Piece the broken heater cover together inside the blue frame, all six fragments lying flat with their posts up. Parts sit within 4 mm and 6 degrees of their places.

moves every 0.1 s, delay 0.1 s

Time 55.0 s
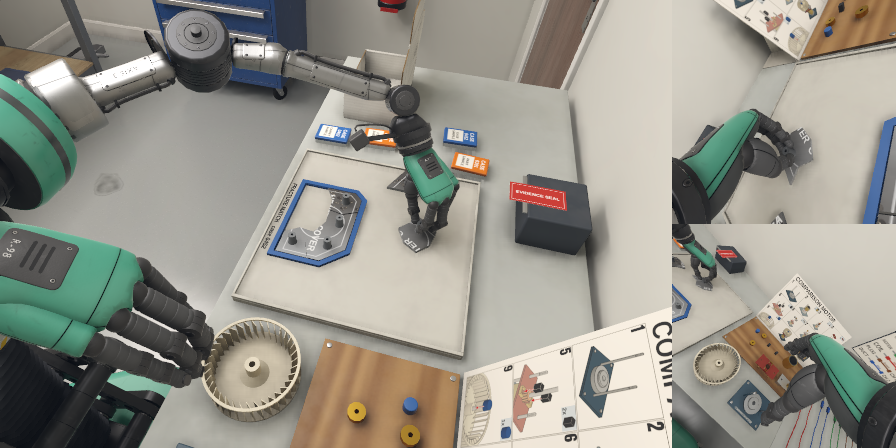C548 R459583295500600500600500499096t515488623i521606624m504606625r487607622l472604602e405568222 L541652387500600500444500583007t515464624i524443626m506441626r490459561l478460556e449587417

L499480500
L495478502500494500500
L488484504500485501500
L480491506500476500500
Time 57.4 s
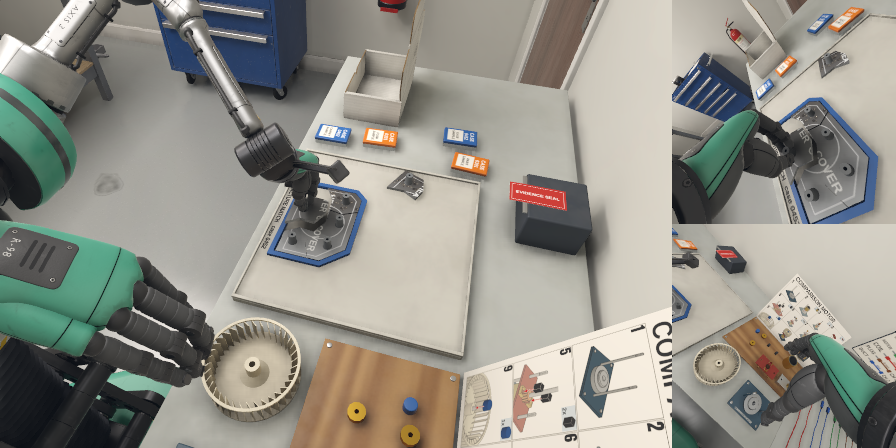C548 R459583295500600500600500499096t515488623i521606624m504606625r487607622l472604602e405568222 L487648394498600500470500405007t515464624i524443626m506441626r490459561l478460556e429555422

L500502500t501496499m500503498r500499499l500500499
hold
hold
hold
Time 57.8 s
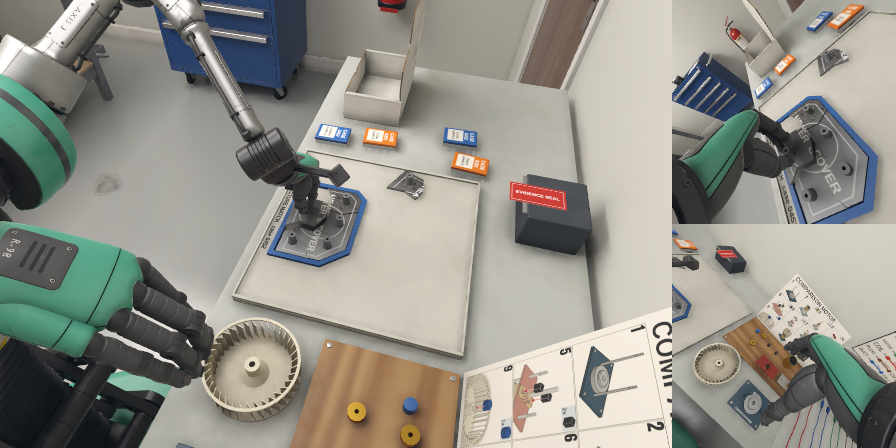C548 R459583295500600500600500499096t515488623i521606624m504606625r487607622l472604602e405568222 L487649394498600500470500405007t516464624i524443626m506442625r490458560l478460555e430556422

hold
L500500500
L499502501500502498500
L498504501500504496500
L497505500500504497500
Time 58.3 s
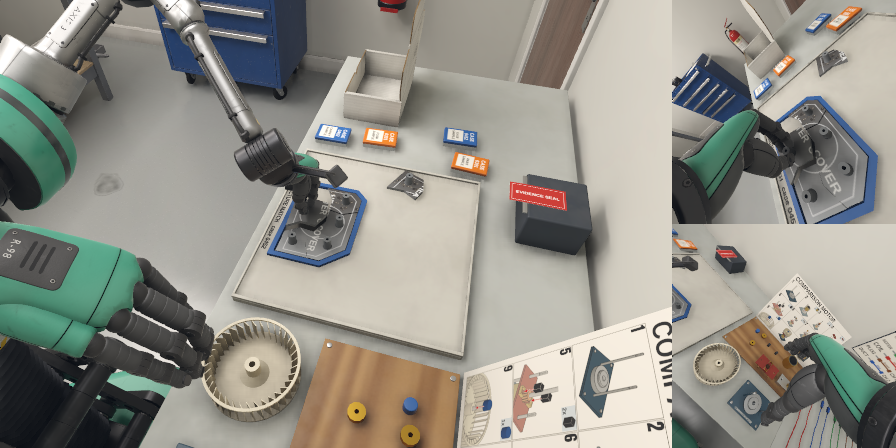C548 R459583295500600500600500499096t515488623i521606624m504606625r487607622l472604602e405568222 L487650395500600500467500405007t516464624i524443626m506442625r490458560l478460555e429556423

L498504500
L499504500
L500504500
L501503499
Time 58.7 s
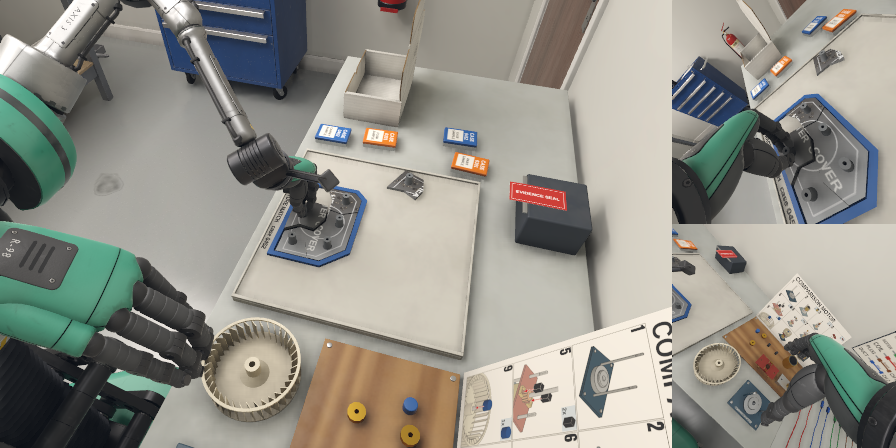C548 R459583295500600500600500499096t515488623i521606624m504606625r487607622l472604602e405568222 L487652395501600500466501406007t516464624i524443626m506442625r490458560l478460555e429557423

L501502498500501499500
L500501498t500498500i500501500m500501500
L499501499t499500500i500501500m500501500
Lt500501500i500499500m500499500
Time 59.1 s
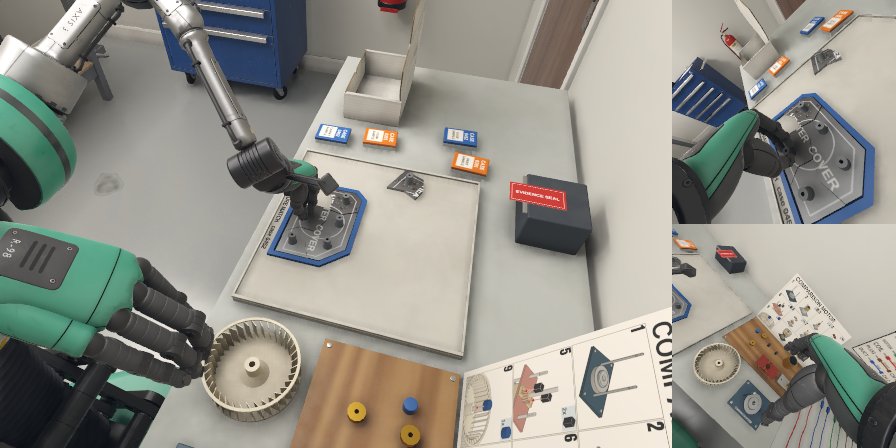C548 R459583295500600500600500499096t515488623i521606624m504606625r487607622l472604602e405568222 L487653394502600500465501406008t516465625i524443626m506441625r490458560l478460555e430557423

L500500500t500502500i500498500m500498500
L500500500t500502500i500497500m500497500
Lt500503500i500497500m500497500
Li500496500r500500502l500500501
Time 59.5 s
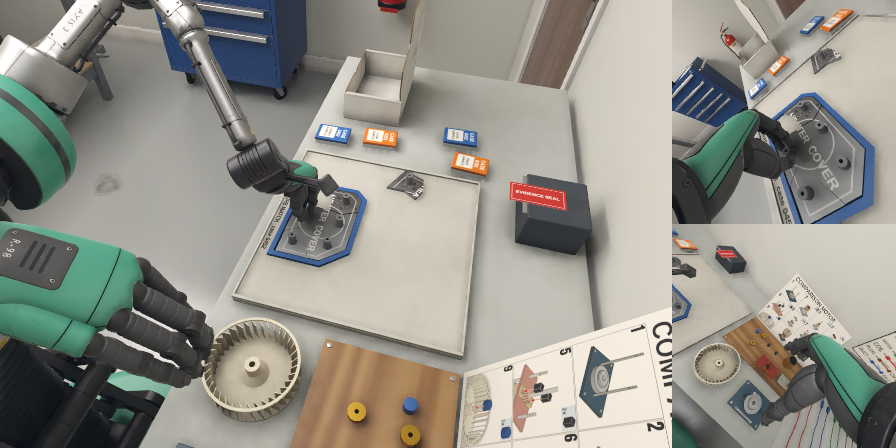C548 R459583295500600500600500499096t515488623i521606624m504606625r487607622l472604602e405568222 L487653394502600500465501406013t515467625i524440626m506438625r490458560l478460555e430557423

Ll501501502
Ll501501503
L500497500t500504500i500496500m500496500r500500502
L500493500t500508500i500493500m500493500l500500502
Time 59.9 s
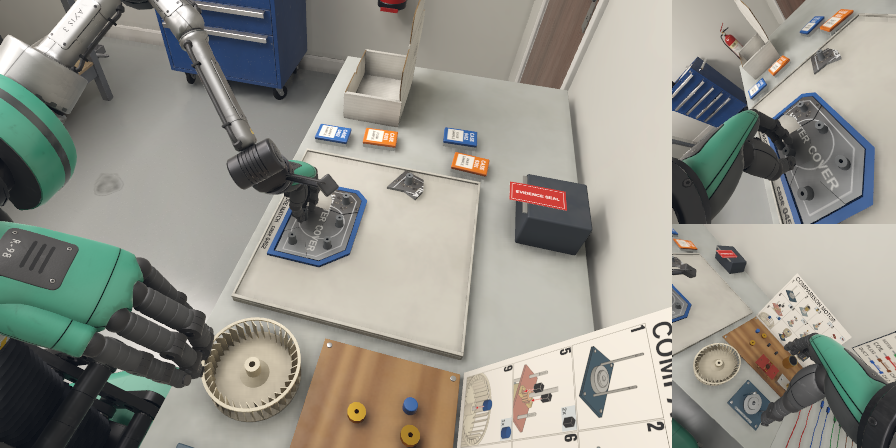C548 R459583295500600500600500499096t515488623i521606624m504606625r487607622l472604602e405568222 L487652394502600500465501406018t515469625i524436626m506436625r490458563l479461558e430557423

L500485500r499500502l500500502
L500475500500501500500
L507472503500506500500r500501501
L517480507500513501500r500501501
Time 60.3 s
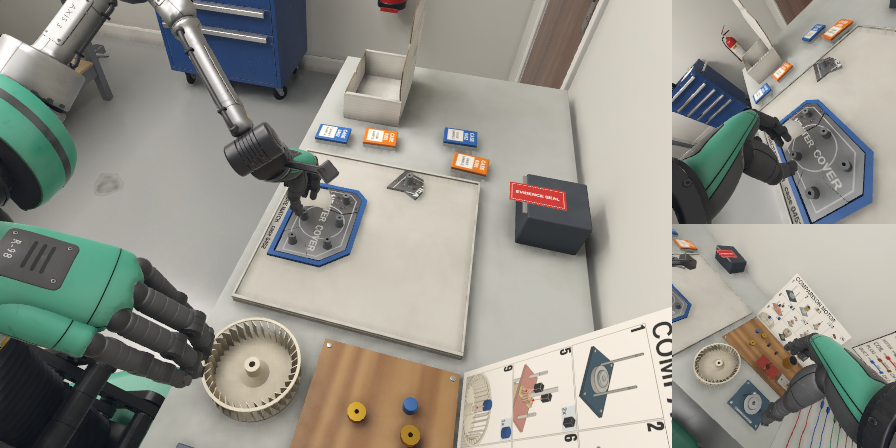C548 R459583295500600500600500499096t515488623i521606624m504606625r487607622l472604602e405568222 L488643394502600500461501408031t515476625i524430626m506430625r490459565l479461560e425555425

L531490513500521501500
L544496519500530500500
L552500523500536500500r500500501e494517516
L554502525501539500500e499519513
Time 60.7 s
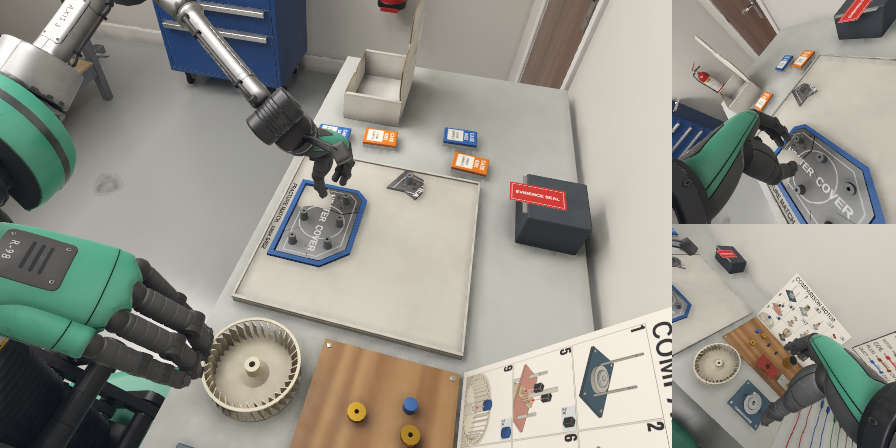C548 R459583295500600500600500499096t515488623i521606624m504606625r487607622l472604602e405568222 L506641401500600499427499431031t515476625i524430626m506430625r490460566l479461560e422560431

L553503525501539500500e504522511
L550507526500537499500e509524508
L547509526500534499500e514525503
L542509524501531499500
